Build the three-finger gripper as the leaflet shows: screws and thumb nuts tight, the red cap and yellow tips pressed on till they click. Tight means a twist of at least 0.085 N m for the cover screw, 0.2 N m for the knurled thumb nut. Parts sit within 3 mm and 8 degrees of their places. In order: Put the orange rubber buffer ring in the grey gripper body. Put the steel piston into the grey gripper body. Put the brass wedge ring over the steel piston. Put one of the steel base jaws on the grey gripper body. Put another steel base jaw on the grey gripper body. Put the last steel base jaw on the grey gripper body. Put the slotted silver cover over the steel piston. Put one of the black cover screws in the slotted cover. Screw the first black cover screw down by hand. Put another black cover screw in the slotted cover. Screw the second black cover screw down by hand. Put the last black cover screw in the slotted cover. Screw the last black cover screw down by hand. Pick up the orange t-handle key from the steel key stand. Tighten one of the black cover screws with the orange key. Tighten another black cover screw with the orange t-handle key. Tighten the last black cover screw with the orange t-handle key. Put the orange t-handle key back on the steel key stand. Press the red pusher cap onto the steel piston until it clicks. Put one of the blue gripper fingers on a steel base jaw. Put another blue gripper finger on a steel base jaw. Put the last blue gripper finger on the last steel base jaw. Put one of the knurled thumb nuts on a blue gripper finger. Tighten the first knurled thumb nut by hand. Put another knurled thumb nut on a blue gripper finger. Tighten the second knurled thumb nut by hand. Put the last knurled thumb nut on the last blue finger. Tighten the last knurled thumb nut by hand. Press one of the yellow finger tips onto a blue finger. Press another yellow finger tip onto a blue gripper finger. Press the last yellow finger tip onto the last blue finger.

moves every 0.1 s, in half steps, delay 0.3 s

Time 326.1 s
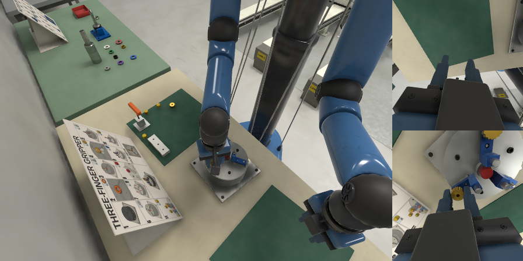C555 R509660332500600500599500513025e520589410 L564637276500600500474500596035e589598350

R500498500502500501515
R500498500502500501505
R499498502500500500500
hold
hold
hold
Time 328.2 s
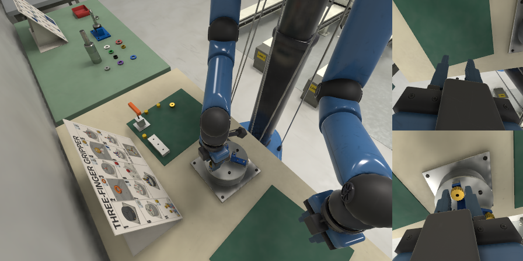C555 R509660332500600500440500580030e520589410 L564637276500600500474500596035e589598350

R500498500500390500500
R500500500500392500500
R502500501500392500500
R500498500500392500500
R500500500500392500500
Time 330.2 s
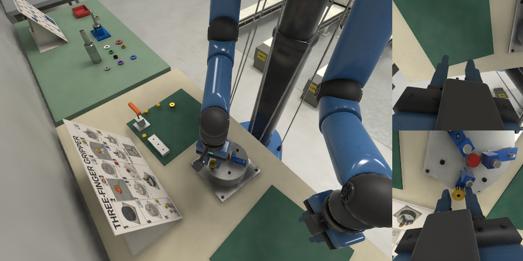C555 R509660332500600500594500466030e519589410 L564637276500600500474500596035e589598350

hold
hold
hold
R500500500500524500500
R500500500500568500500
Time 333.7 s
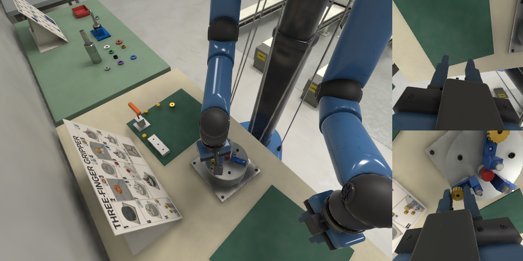C555 R509661332500600500599500514025e519589410 L564637276500600500474500596035e589598350

hold
hold
R500498500500500500515
R500498500500500500505
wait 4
R499500502500476500500
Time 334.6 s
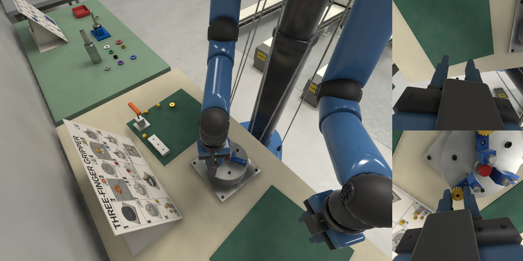C555 R509660332500600500600500509030e519589410 L564637276500600500474500596035e589598350

R499500502500434500500
R499500502500406500500
R502500501500398500500
R502500501500396500500
R500500500500396500500
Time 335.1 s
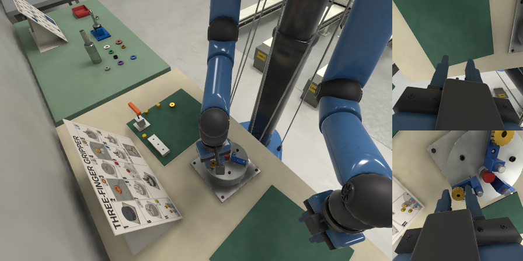C555 R509660332500600501591500541030e519589410 L564637276500600500474500596035e589598350

R500500500498396499500
R500498500498398499500
R499498502500398500500
R500498500500396500500
R500500500500396500500
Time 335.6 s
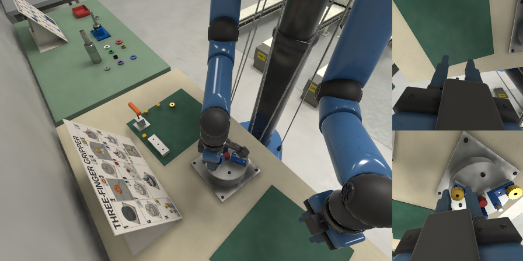C555 R509661332500600500515500599030e520589410 L564637276500600500474500596035e589598350

R500500500500396500500
R500500500500396500500
R500498500500396500500
R500498500500396500500
R500500500500396500500
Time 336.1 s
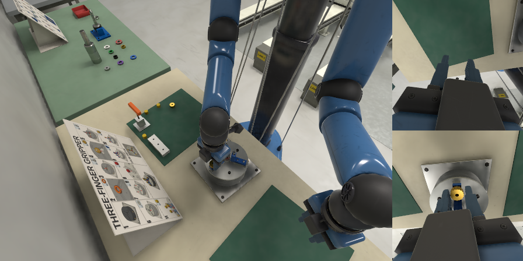C555 R509661332500600500425500566030e520589410 L564637276500600500474500596035e589598350

R500500500500422500500
R500498500500464500500
hold
hold
R500500500500500500486
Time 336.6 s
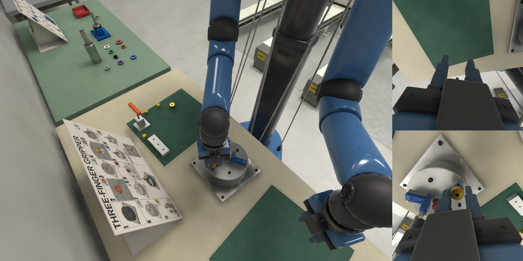C555 R509660332500600500401500486030e520589410 L564637276500600500474500596035e589598350

R500502500
hold
hold
hold
hold
R499500502500522500500
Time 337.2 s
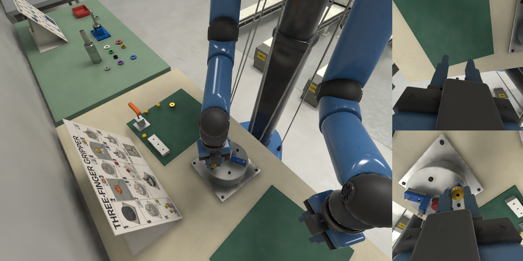C555 R509661332500600500401500486025e519589410 L564637276500600500474500596035e589598350

R499500502500560500500
R499500502500584500500
R500500500500592500500
R500500500500594500500
R500500500500594500500
R499500502500594500500
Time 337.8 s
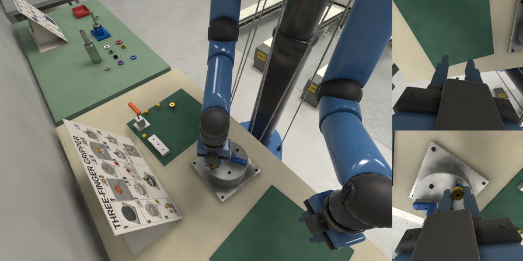C555 R509661332500600500406500533025e520589410 L564637276500600500474500596035e589598350

R497500501500594500500
R497500501502594501500
R497500501502592501500
R499500502500592500500
R499500502500594500500
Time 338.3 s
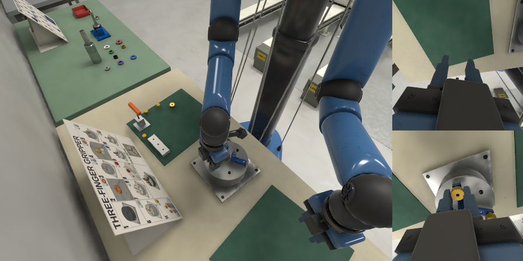C555 R509661332500600500468500595024e520589410 L564637276500600500474500596035e589598350

R499500502502572501500
R499500502502534501500
R499500504500510500500
hold
hold
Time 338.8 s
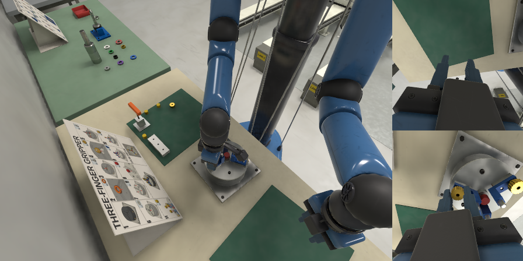C555 R509661332500600500539500592025e520589410 L564637276500600500474500596035e589598350

R499500502502530501500
R499500502502560501500
R499498504500570500500
R499498502500570500500
R502500501500570500500
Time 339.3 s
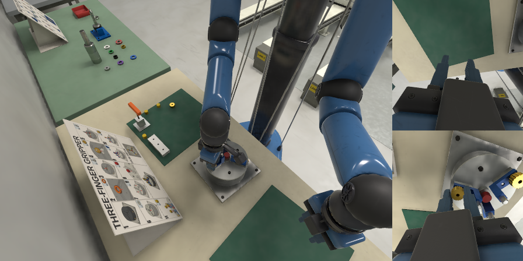C555 R509661332500600500556500583025e520589410 L564637276500600500474500596035e589598350

R502498501500564500515
R500498500500540500506
hold
hold
hold
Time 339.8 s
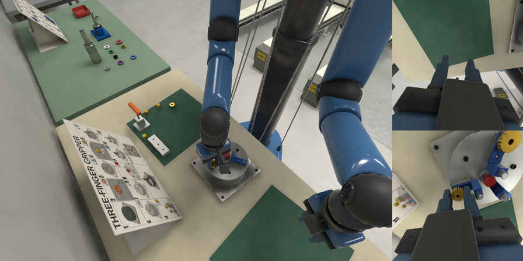C555 R509661332500600500592500539025e520589410 L564637276500600500474500596035e589598350

hold
R499500502500494500500
R499500502500456500500
R500500500500414500500
R500500500500396500500
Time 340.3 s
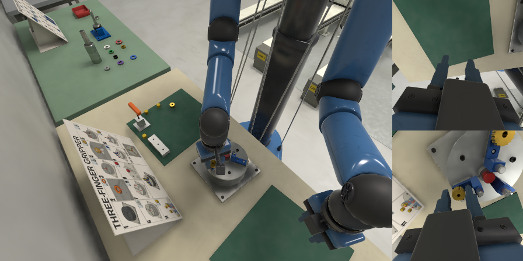C555 R509661332500600500594500534031e520589410 L564637276500600500474500596035e589598350

R500500500500394500500
R500500500500392500500
R500498500500392500500
R500498500500394500500
R502500501500394500500
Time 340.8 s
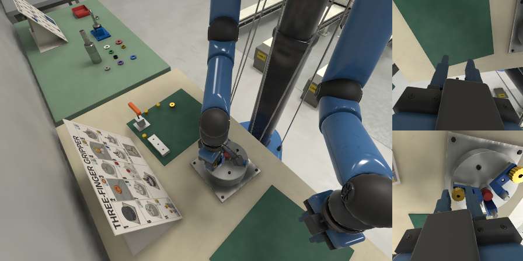C555 R509661332500600500546500589031e520589410 L564637276500600500474500596035e589598350

R500500500500394500500
R500500500500394500500
R500498500500392500500
R499494502500400500500
R499474504500438500500
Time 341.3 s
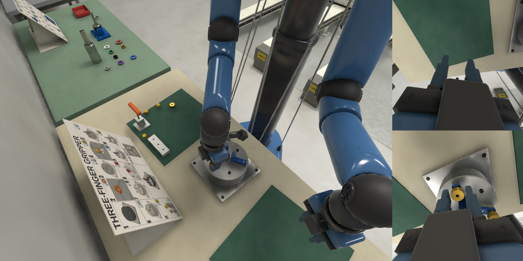C555 R509661332499600500448500585031e520589410 L564637276500600500474500596035e589598350

R497454508500476500500
R488448528500482500500
R475458551500474500513
R468482565500468500500
R465508573501466498500
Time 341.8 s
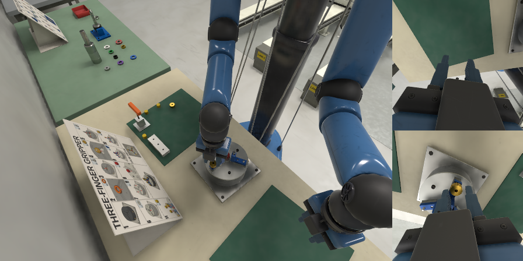C555 R509655333500600500405500532031e520590412 L564637276500600500474500596035e589598350

R465520574503464499500
R464520572502462501500
R464520570499464502500
R466520571500464500500
R465520573502462501500
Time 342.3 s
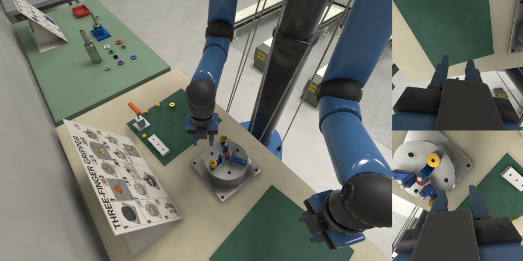C555 R501652350501600500400501502044e518599428 L564637276500600500474500596035e589598350

R465518573502462501500
R464518572500464500500
R464520570500464500500
R466520571499462502500
R466518571501462503500
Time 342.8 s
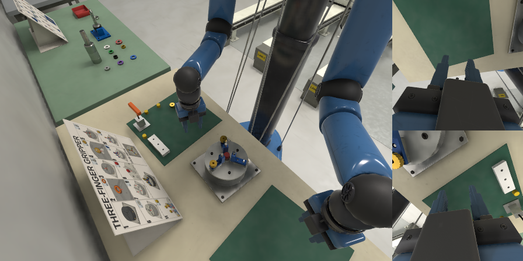C555 R491657370500600500406500466044e519604444 L564637276500600500474500596035e589598350

R465518573502464501500
R465520573500464500500
R464520570500462500500
R464518570501462503500
R464518570501462503500
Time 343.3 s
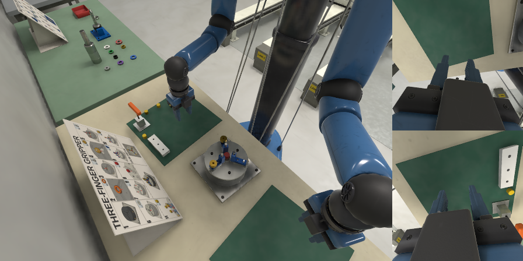C555 R481663390501600500424500435044e523606457 L564637276500600500474500596035e589598350

R465518573500462500500
R466518571500464500500
R467522569501464503500
R470530559501470503500
R477538545502478501500
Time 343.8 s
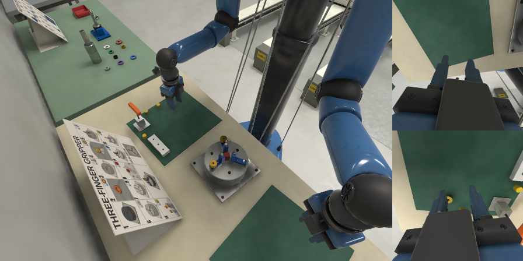C555 R471668410501600499452500412044e528606465 L564637276500600500474500596035e589598350

R487534523502486501500
R495526507
R499516502
R500510500
hold
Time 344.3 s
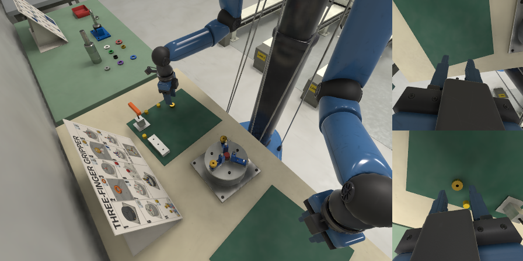C555 R464676423501600500475500403044e531606466 L564637276500600500474500596035e589598350

hold
R500500500
hold
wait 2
R503518499498500499500
R504532499
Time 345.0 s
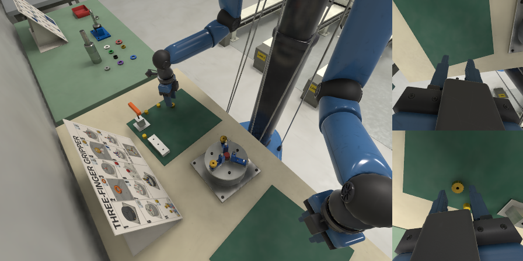C555 R464679423500600500475501403044e530606465 L564637276500600500474500596035e589598350

R502526501
R500514500
R500506500
R500504500
hold
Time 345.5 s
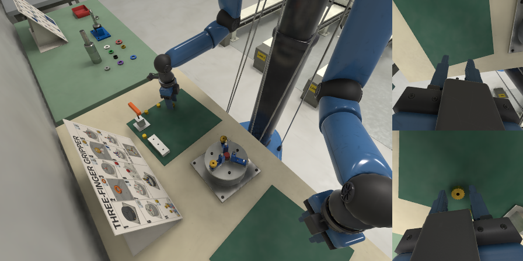C555 R465684423501600500475500403044e530606465 L564637276500600500474500596035e589598350

R500500500499500502471
hold
R500498500500500500500
hold
R500500500
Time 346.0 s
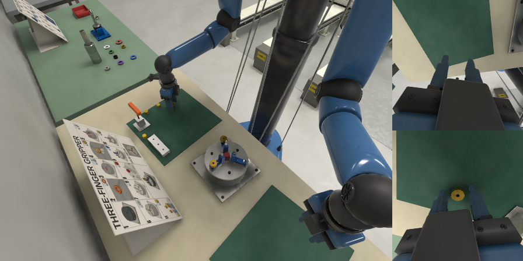C555 R465685423500600499475499403038e530606465 L564637276500600500474500596035e589598350

hold
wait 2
R503478497500498500500
R510456489500494500500
R529454468500482500500
R545460446500472500500
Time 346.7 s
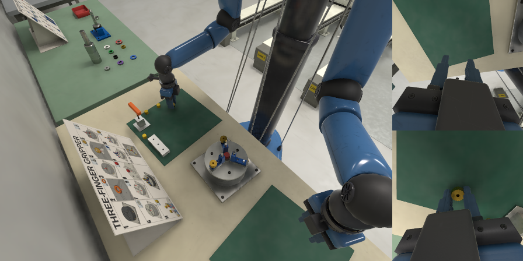C555 R465685423500600500475500403025e530606465 L564637276500600500474500596035e589598350

R553464434501466498500
R557468429499462497500
R557470429498462499500
R557470429498462499500
R557468429499462497500
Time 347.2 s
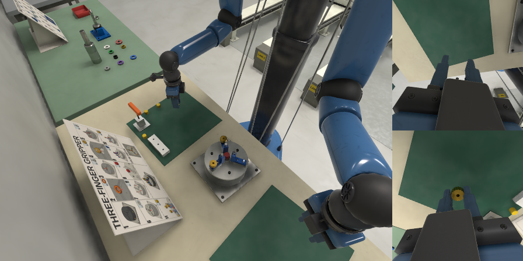C555 R473674413500600500495500400025e531606467 L564637276500600500474500596035e589598350

R557468429501462498500
R557468429500462500500
R557470429499462497500
R558468427499462497500
R557468429500462500500
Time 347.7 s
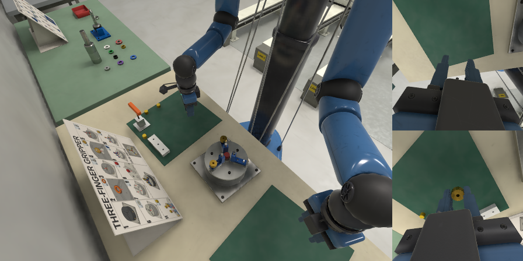C555 R491665391499600500534500406025e526606462 L564637276500600500474500596035e589598350

R557468429500462500500
R557468429499462497500
R557468429499462497500
R557468429500462500500
R557468431500462500500
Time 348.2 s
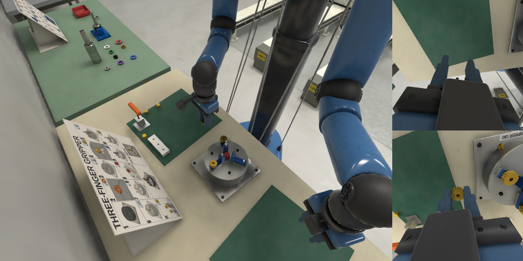C555 R507656371500600500566500425025e523605448 L564637276500600500474500596035e589598350

R557468431498462499500
R557468429498462499500
R557470431500464500500
R554478432500464500500
R550494437498466499500
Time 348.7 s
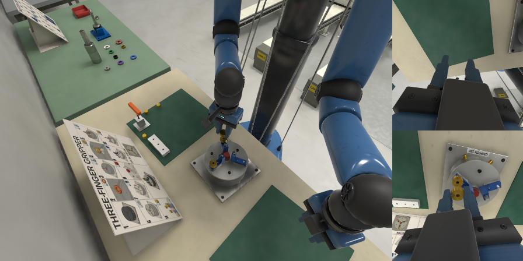C555 R521648354500600500587500451025e525601433 L564637276500600500474500596035e589598350

R538524452498474499500
R523550472500486500500
R510548489498494499500
R503532499
R499520504
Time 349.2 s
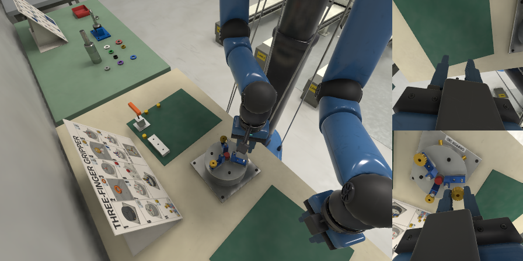C555 R535647336500600500598500481025e530593416 L564637276500600500474500596035e589598350

R499510502
R500504500
R500502500
hold
hold
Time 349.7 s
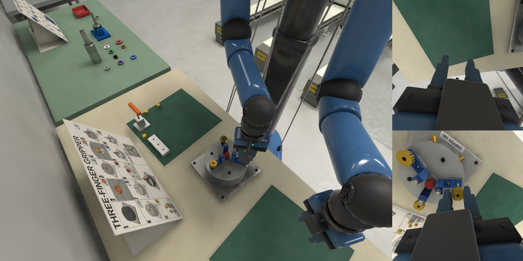C555 R536655335500600500599500483025e530592415 L564637276500600500474500596035e589598350

hold
R499508502501500498500
R499516502
R499514502
R500510500
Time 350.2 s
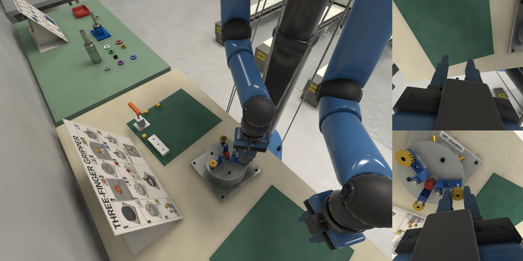C555 R536656335500600500599500483025e530592415 L564637276500600500474500596035e589598350

R500508500
R500508500
hold
hold
R499500502
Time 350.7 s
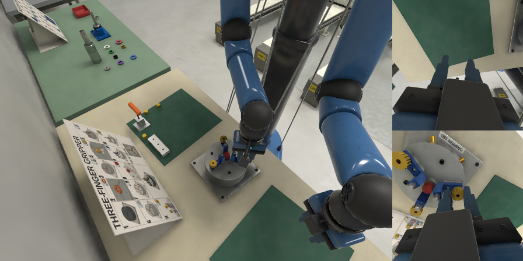C555 R536659335501600500599499483025e530592415 L564637276500600500474500596035e589598350

hold
R499500502500506500500
R499500502502546501500
R499500502502588501500
R497500501500604500500
R497500501500608500500
R497500501502608501500
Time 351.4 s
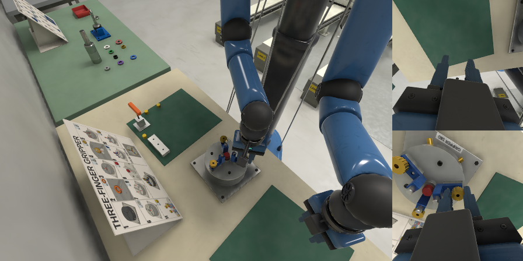C555 R536660335501600500595499469025e530592414 L564637276500600500474500596035e589598350

R497500501502608501500
R497500501502608501500
R497500501502608501500
R497500501502608501500
R497500501502608501500
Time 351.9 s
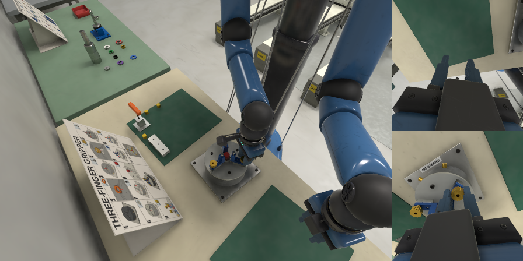C555 R536660335501600500523499403025e530592415 L564637276500600500474500596035e589598350

R497500501502608501500
R499500502502608501500
R499500504502608501500
R499500504502608501500
R497500501502608501500
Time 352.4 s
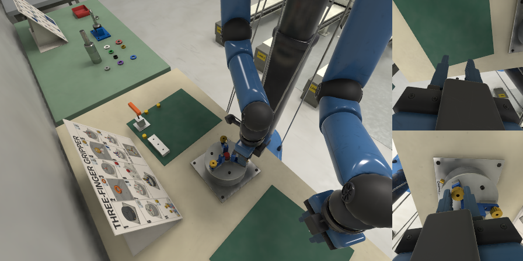C555 R536660335500600500428500431025e530592414 L564637276500600500474500596035e589598350

R497500501502608501500
R499500502500608500500
R499500502500610500500
R499500502502608501500
R499498502502608501500
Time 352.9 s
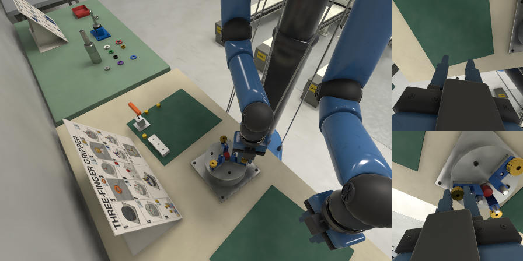C555 R536660335500600501404500527025e530592414 L564637276500600500474500596035e589598350

R499498502502608501500
R499498502502608501500
R499498502502608501500
R499498502500608500500
R499498502500608500500
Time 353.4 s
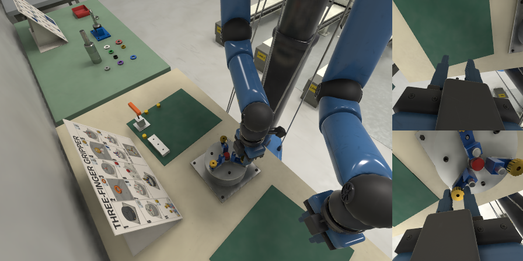C555 R536660335501600501475499597025e530592414 L564637276500600500474500596035e589598350

R499498502502610501500
R499498502502608501500
R499498502502600501500
R500498500502562501500
R500498500500522500500
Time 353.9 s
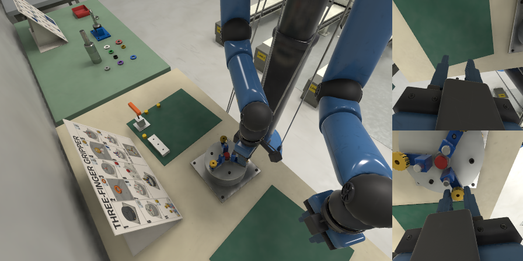C555 R536660335501600500571499570025e530592414 L564637276500600500474500596035e589598350

hold
hold
R499500502502500501515
R499500502502500501505
hold
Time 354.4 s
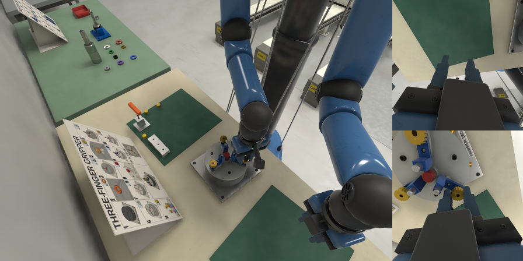C555 R536660335501600500596499529025e530592414 L564637276500600500474500596035e589598350

hold
R500498500
hold
R500500500500492500500
R500500500498452499500
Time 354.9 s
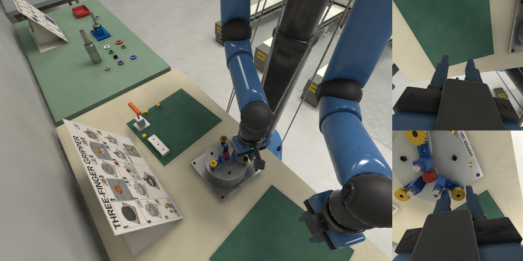C555 R536660335501600501596499529030e530592414 L564637276500600500474500596035e589598350

R500498500498412499500
R499500502500396500500
R500500500500392500500
R500500500498392499500
R502498501498392499500
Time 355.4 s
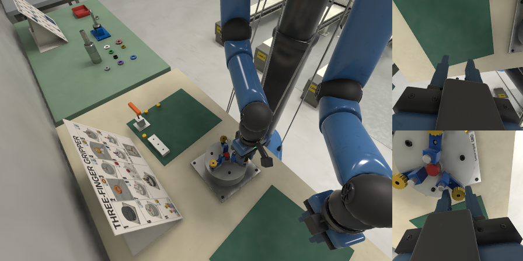C555 R536660335501600501580499560030e530592414 L564637276500600500474500596035e589598350

R502498501500392500500
R500500500500392500500
R499500502500390500500
R499500502500392500500
R500500500500392500500
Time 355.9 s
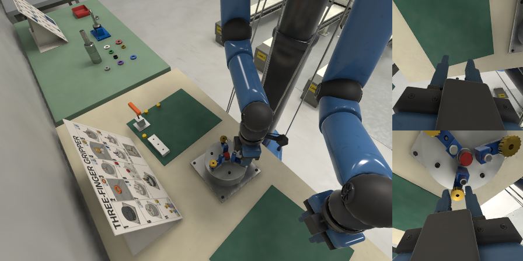C555 R536660335500600501489499599030e530592414 L564637276500600500474500596035e589598350

R500500500500392500500
R500498500501392498500
R500498500501392498500
R500500500498392499500
R500500500498392499500
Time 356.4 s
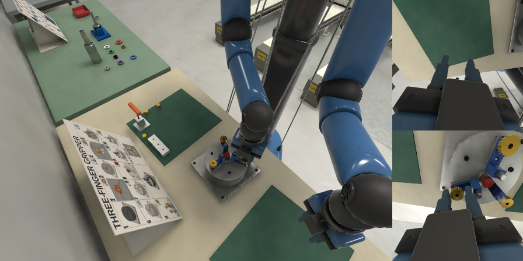C555 R536660335500600501405499530030e530592414 L564637276500600500474500596035e589598350

R500500500500390500500
R500498500500392500500
R500498500498392499500
R500500500498392499500
R500500500500392500500
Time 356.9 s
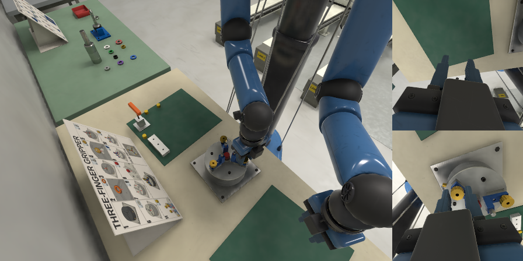C555 R536660335500600500419500441030e530592414 L564637276500600500474500596035e589598350

R502500501500390500500
R502500501498390499500
R499500502498392499500
R499498502500392500500
R500498500500392500500
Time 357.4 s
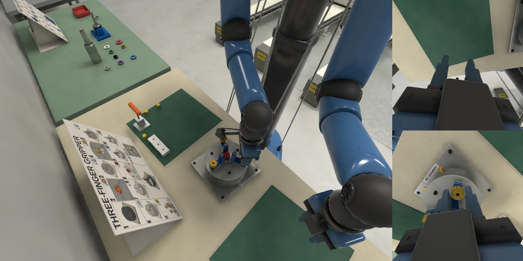C555 R536660335500600500511500401030e530592414 L564637276500600500474500596035e589598350

R500500500498392499500
R500500500498400499485
R500500500500438500500
R501500498500486500500
R502500501500544500500
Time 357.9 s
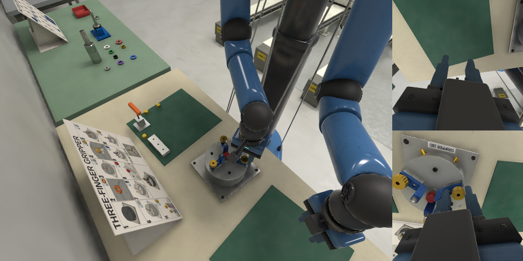C555 R536660335501600500591499459030e530592414 L564637276500600500474500596035e589598350

R502500501500588500500
R499500502502606501500
R499500502502608501500
R499500502500608500500
R499500502500608500500
